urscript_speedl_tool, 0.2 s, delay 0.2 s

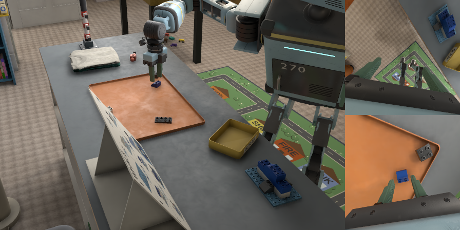R -72 731 1421, 0 100 -1, 56 1 83, 43. L 541 545 874, 0 100 0, -89 0 46, 110. Base. Camera 780, 0 55 84, 100 0 0

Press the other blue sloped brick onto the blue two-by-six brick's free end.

speedl(in_tool([0.000, -0.001, 0.037, 0.00, 0.00, 0.00]), a=5) # right
rq_move(154) # right
speedl(in_tool([0.000, 0.000, 0.000, 0.00, 0.00, 0.00]), a=5) # left
rq_move(0) # left
set_base([0.000, 0.000, 0.00])
